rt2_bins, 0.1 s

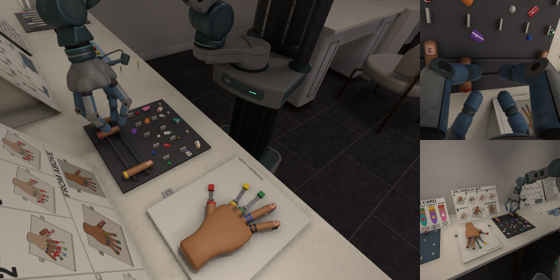R 620 -94 82, 3 32 -95, 79 57 22, 38, tips 0 -29 157, 29 0 157, 0 29 157, -29 0 157. Base. Camera 860 379 510, -60 -38 -70, -61 79 9

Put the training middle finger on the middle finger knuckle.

0 123 116 128 123 127 122 194 128 128 128 128 128 128 128 128 128 128 128 128 128 128 128
